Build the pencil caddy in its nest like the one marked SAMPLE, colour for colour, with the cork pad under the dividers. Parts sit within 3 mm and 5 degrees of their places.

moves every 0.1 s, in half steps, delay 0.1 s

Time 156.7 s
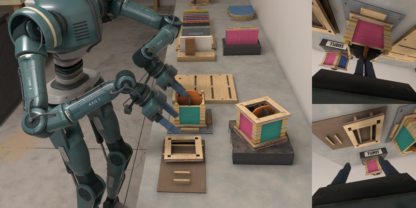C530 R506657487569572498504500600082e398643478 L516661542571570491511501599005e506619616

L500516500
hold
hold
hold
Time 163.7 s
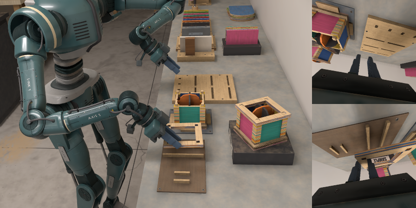C530 R507670481568573497504501600021e395645480 L511653580570571492511501599022e514601646

R511422557502502499500
R515442575
R516460588500502500500
R518480596500504500500
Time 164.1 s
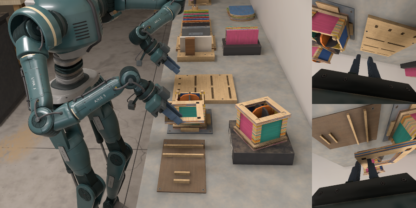C530 R509655494569573496506500600021e403644480 L511653580570571492511501599022e514601646

R519496598
R519506598500502500500
R518510599500502500500
R518514592
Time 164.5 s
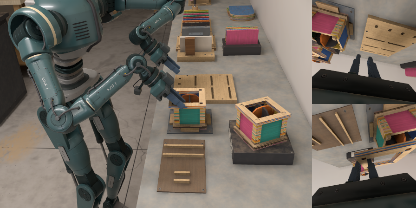C530 R513654514568573494508500600021e413647488 L511653580570571492511501599022e514601646

R514518578502502499500
R509522553
R504526530
R503522512
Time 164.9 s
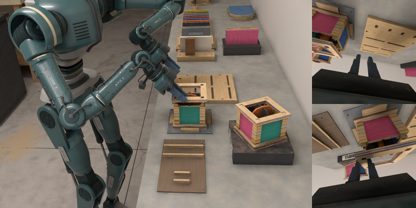C530 R516658529569572494509499600021e419651498 L511653580570571492511501599022e514601646

hold
hold
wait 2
R500502500498502501500
R498504501
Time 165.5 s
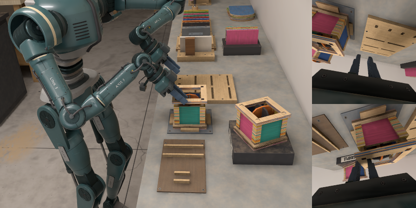C530 R516660529569572494509499600021e419652499 L511653580570571492511501599022e513601646

R498506501
R500508500
R502510499
R500510500
